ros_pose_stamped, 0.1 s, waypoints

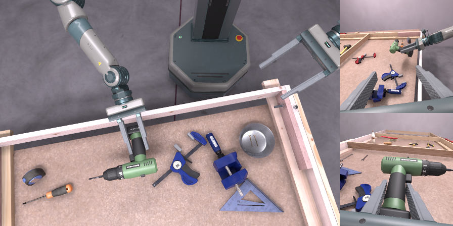R 783 -346 162, 89 31 -34, 30 -95 -9, 46. L 609 54 373, 45 -78 -44, -87 -50 0, 96. Camera 909 -225 1050, -28 -2 -96, -3 100 -1
right_pose: {position: {x: 0.7834, y: -0.3464, z: 0.1624}, orientation: {x: -0.812, y: -0.099, z: -0.562, w: 0.122}}
right_gripper: {position: 0.0462}
left_pose: {position: {x: 0.6092, y: 0.0543, z: 0.3733}, orientation: {x: 0.734, y: -0.424, z: 0.460, w: 0.263}}
left_gripper: {position: 0.0959}

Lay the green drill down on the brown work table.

right_pose: {position: {x: 0.8108, y: -0.3611, z: 0.1267}, orientation: {x: -0.860, y: -0.090, z: -0.492, w: 0.097}}
right_gripper: {position: 0.0358}
left_pose: {position: {x: 0.6088, y: 0.0544, z: 0.3733}, orientation: {x: 0.734, y: -0.424, z: 0.460, w: 0.264}}
